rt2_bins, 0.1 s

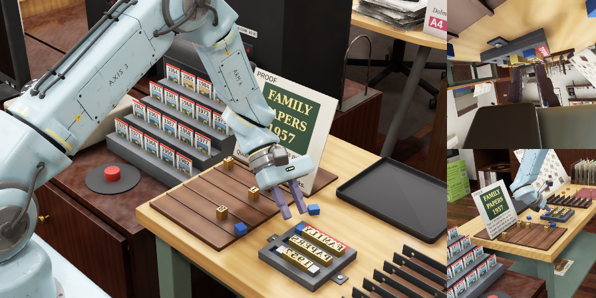R 553 -114 51, -20 -71 -67, 96 -28 1, 23. Base. Camera -195 -706 769, 60 61 -53, 71 -70 -1

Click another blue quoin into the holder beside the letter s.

0 126 132 129 144 119 91 175 128 128 128
